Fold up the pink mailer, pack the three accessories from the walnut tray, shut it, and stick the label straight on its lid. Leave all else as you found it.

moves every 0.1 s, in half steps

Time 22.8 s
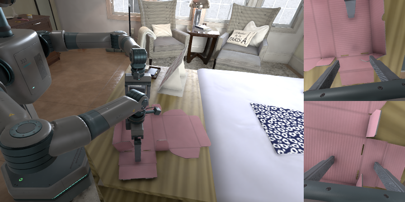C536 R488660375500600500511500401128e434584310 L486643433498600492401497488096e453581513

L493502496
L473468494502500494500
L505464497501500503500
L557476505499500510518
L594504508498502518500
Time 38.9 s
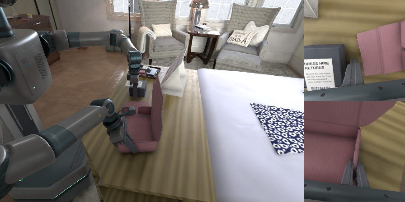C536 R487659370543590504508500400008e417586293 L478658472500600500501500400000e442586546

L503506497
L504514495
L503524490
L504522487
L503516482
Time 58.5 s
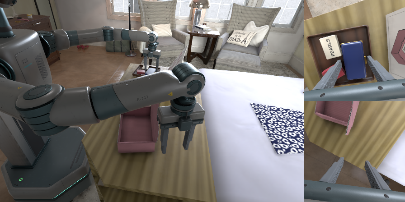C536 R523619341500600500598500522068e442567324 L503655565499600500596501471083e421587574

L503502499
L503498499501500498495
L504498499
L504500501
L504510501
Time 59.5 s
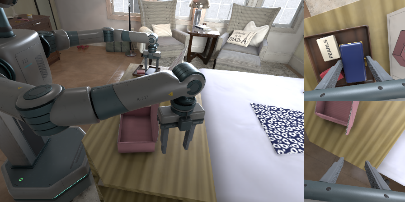C536 R523619341500600500598500522068e441567323 L504658565500600500596500471078e421589574

hold
L501502498500500500495
hold
L501502498500500500495
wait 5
L501502498
hold
hold
L500486500
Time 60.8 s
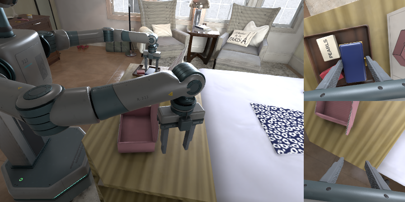C536 R523619341500600500598500522068e441567323 L504658565500600500596500471074e421589574

L499468496
L496440478500504500500
L491424453500510500500
L487430421500516500500
L483448394499520502500e502478501
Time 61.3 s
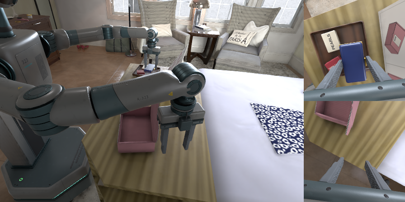C536 R523619341500600500598500522068e441567323 L502645558501600500594500466074e420584575

L479466378499522502500e506484494
L478470376499524502500e512488489
L476472375499524502500e515488484
L476474375497524501500e521490479
L477484373499524502500e522494476
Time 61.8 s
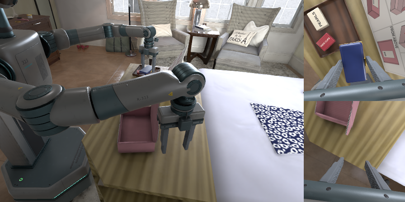C536 R523619341500600500598500522068e442567324 L497638533500600501587500451074e425581570

L479490374499526502500e526494470
L477496371499526502500
L477500371497526501500
L477502371498524499500
L477502373500524500500
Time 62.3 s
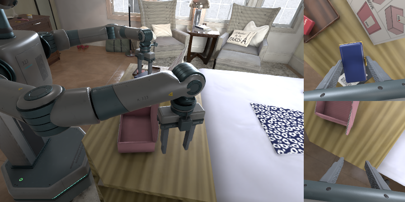C536 R523619341500600500598500522068e442568324 L491636501500600500574500433074e434580559

L477502373500524500500
L477502371499526502500e538496439
L477502371499526502500
L477502371500526500500
L477502373498524499500
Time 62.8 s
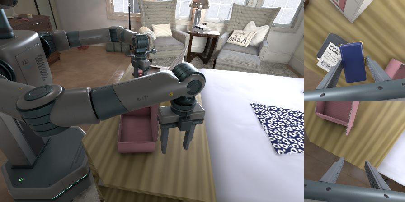C536 R523619341500600500598500522068e442568324 L486636475500600501561501421074e444580542

L477504373498524499500
L479508372498524499500
L484512371500524500500e527498412
Re500494500 L494512370500524500500
L506510372500524500500
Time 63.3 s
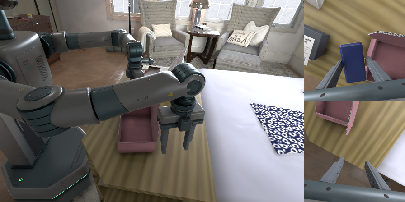C536 R523619341500600500598500522068e442568324 L481638443500600500543500410074e452580520

L515508371500524500500
L519512372500524500500
L523510371498524499500
L523508373498524499500
L523508373499524497500
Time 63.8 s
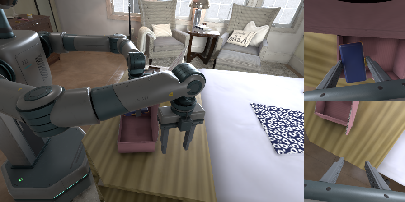C536 R523619341500600500598500522068e442567324 L485639414499600500525501403074e454580490

L523508371499524497500
L523510371499524497500
L523508379501522498500
L515508417501516498500
L511504459
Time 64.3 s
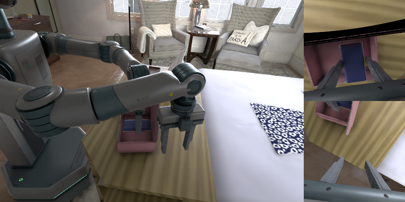C536 R523619341500600500598500522068e442567324 L488641387499600501507501400074e448580458

hold
hold
hold
hold
hold
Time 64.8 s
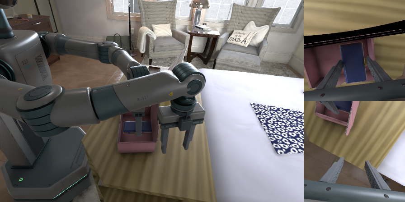C536 R523619341500600500598500522068e442567324 L489641386500600500506500400074e447580458

L503504497
L506504495
hold
hold
hold
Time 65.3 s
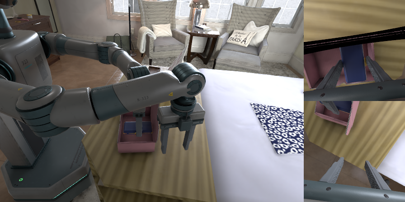C536 R523619341500600500598500522068e442567324 L490641386500600500506500400074e447580457

L503544499e507518519
L503584499e506538521
L503596499
L503576499
L503548499498498499500
